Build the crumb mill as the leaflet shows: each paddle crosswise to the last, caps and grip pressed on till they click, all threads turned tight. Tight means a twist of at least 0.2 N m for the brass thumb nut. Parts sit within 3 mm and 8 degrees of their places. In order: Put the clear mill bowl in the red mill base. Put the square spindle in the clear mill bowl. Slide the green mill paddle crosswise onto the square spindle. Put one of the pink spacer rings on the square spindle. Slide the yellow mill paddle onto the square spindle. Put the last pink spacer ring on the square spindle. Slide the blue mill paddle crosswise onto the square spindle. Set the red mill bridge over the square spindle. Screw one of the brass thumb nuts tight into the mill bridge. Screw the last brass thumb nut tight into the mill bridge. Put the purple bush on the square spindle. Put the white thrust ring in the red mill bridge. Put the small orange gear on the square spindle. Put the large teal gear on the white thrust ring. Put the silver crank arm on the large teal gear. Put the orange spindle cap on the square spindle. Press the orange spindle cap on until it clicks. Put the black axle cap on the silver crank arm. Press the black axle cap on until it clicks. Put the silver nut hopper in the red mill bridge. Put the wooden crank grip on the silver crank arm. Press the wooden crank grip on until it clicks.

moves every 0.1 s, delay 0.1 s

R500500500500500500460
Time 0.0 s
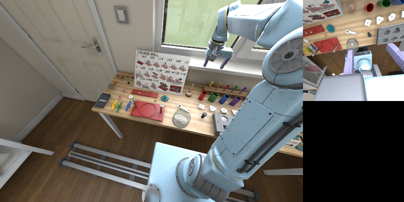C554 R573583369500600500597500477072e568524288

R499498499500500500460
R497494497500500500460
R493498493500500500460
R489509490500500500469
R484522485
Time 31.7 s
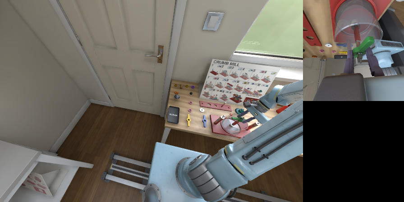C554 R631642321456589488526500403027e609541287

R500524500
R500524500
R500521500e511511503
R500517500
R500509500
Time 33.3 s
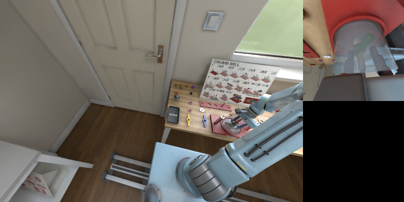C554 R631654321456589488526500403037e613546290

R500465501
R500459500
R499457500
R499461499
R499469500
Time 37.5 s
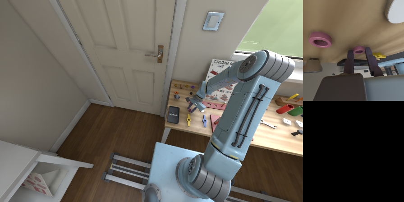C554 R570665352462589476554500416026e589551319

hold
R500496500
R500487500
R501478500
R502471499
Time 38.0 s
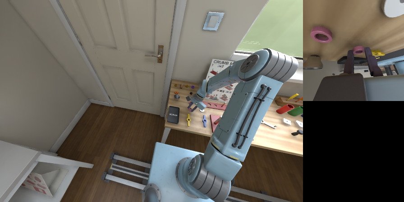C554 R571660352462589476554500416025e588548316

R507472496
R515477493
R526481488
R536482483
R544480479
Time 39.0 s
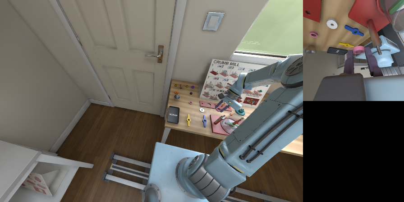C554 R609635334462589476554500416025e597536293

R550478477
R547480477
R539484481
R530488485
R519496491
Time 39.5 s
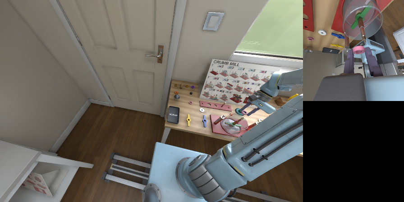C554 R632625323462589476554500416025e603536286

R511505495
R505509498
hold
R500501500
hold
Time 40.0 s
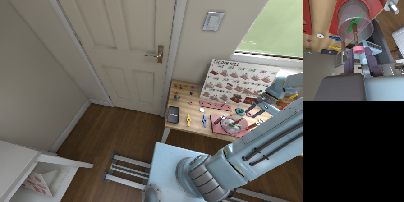C554 R635627322462589476554500416025e605538286

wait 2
R493501497
R487502495
R488504495
R492507497
R496509498
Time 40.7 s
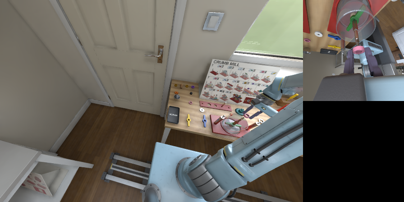C554 R631629320462589476554500416025e603536285

R499510499
R500512500
R500515500
R500519500
R500522500
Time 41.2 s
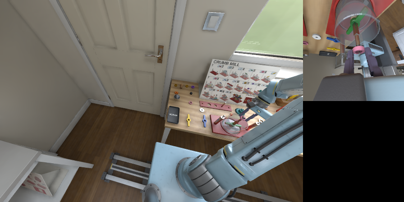C554 R630636320462589476554500416025e605539287

R500523500e511510505
R500522500e511510504
R501523500e510511506
R501522500e509511507
R500520500e508509506
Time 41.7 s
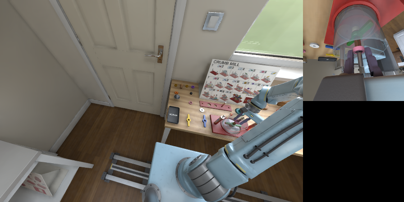C554 R630648320462589476554500416025e611544291

R500515500e507507504
R500508500
hold
R500501500
hold
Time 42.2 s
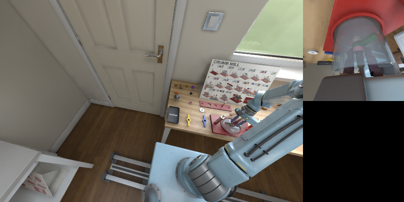C554 R630653320462589476554500416025e613547292

R500501500500500500514
hold
hold
hold
R500499500
R499494501
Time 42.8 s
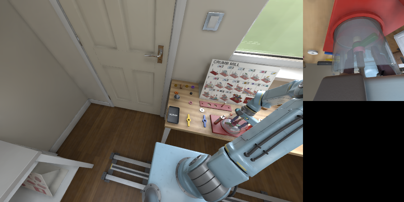C554 R630654320462589476554500416039e613547292

R499488501
R499476501
R499465501
R499458500
R500458500
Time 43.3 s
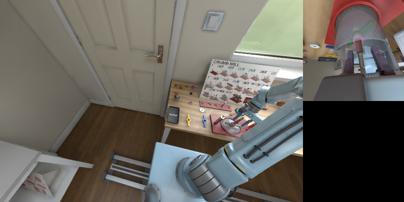C554 R630641320462589476554500416039e606540288

R500463500500499500500
R497473500500498500500
R491485502500496500500
R482494504499494500500
R469500506499490500500
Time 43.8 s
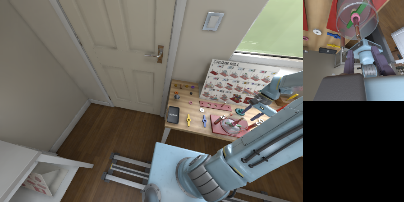C554 R627627321463589474557500418039e599534285

R457502508500486500500
R446504510500483500500
R441508512500481500500
R439515513500480501500e482498512
R442521512500482501500e487503517
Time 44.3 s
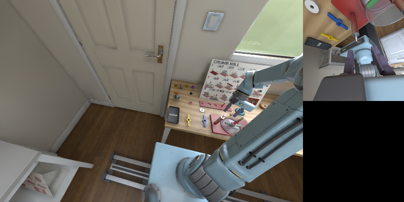C554 R600629326473589464579499439039e587530289

R445529511500483500500e489507524
R446534511500483500500
R450537511500484500500
R455535510500485500500
R462530508500487500500
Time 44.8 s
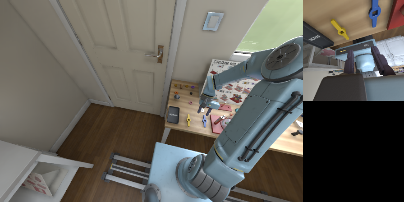C554 R571647332485589457594500467039e581537306

R472524506500491500500
R484520503501494500500
R493517502
R498510501500499501500
hold
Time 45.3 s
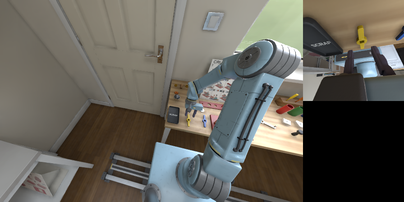C554 R560658334491589456598500480039e578543316

hold
hold
hold
R502504495
R503508490
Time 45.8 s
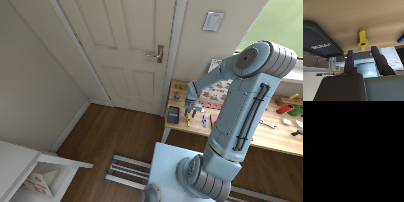C554 R561659334491589455598500480039e579544315

R503512490
R503514493
R503513496
R502509498
hold
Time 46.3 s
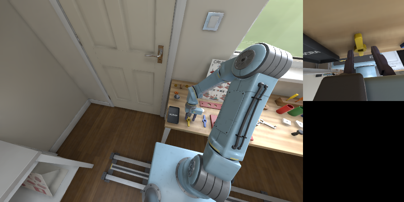C554 R562665330490589455598500480039e580547318

hold
R500500500
hold
R500500500500499499461
hold
R500500500500500500500
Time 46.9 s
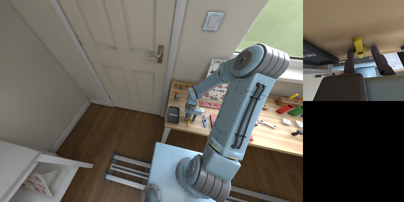C554 R562666330492589455598500481033e580547319

hold
hold
hold
R500499500
R500492500
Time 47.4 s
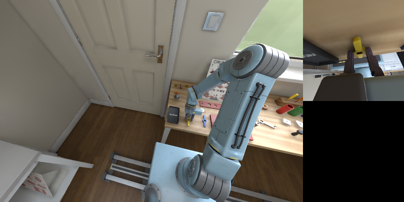C554 R562666330491589455598500480027e580547318

R501484500
R504481500
R508481499
R517479498
R526475497e510486477
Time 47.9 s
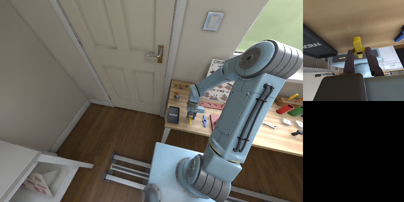C554 R565657329491589455598500480027e580540311

R536469496
R542465495
R545463495500501500500
R548463495
R551467494
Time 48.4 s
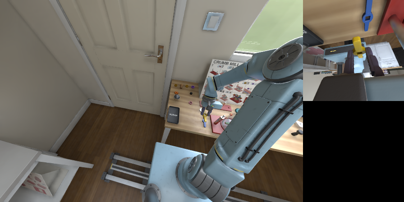C554 R586639327490589456598500479027e584531295

R554472494
R556479494
R557484494
R554489494
R549493494
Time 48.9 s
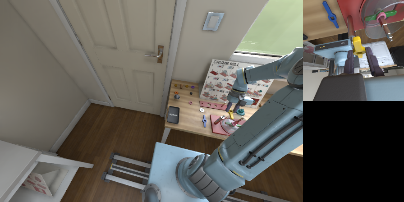C554 R616626324490589456598501479027e592532289

R539496496e518509499
R528500497500501500500e516508499
R516505499
R507510499
R503508500
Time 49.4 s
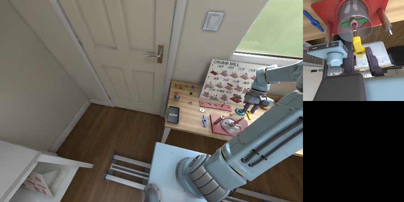C554 R632626323489589456598501478027e599536289

hold
hold
hold
hold
R495501494500501500500
R490502488
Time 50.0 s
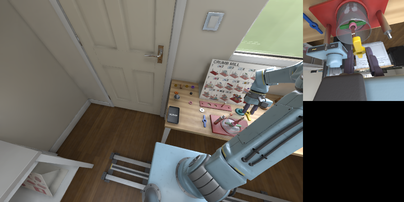C554 R632628322489589456598501478027e599536289

R491505488500501500500
R495507493500501500500
R498510497499501500500
R499511499
R500515500
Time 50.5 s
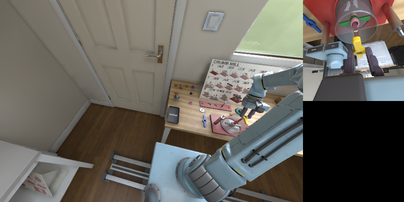C554 R629632318489589455597500476027e599535288

R500518500
R500522500
R500524500
R500525500
R500524500
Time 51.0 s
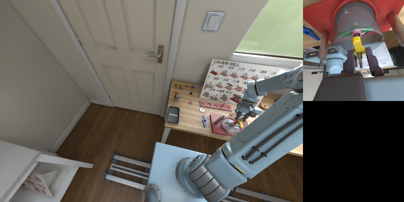C554 R629644318489589455597500476027e604540293

R500521500
R500517500
R500510500
hold
hold
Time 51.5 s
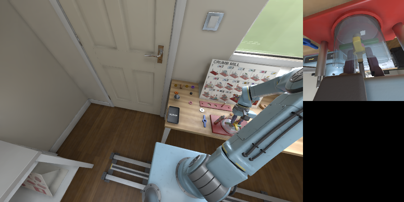C554 R629651318489589455597500476027e606544296

R501500500500500500511
hold
hold
R500500500
R500499500
R499495500
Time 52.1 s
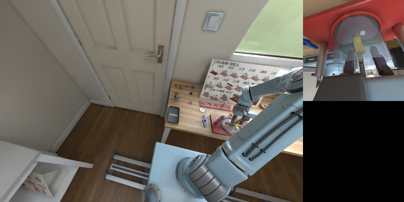C554 R629651318489589455597500476038e606544295

R498488500
R498476500
R499465500
R499459500
R499460500e486484483
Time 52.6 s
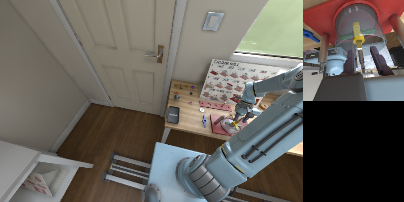C554 R629639318489589456597500476038e600537290

R499467501
R497479503
R491494509
R484505515
R474513525
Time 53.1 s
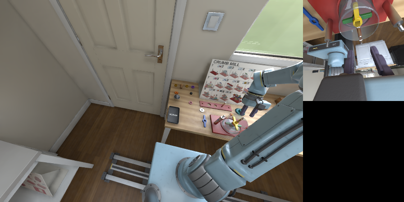C554 R626628321489589456597500476038e596534289

R466517533
R460521539501499500500
R456523542
R455523543
R456522543
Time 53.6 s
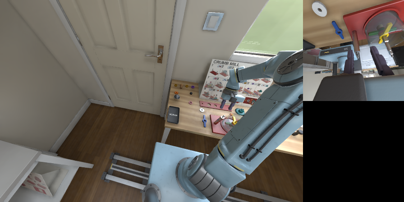C554 R605638340490589456597500477038e593541304

R456523542
R456523542500499500500
R457522542
R460520538e488527532
R467518531
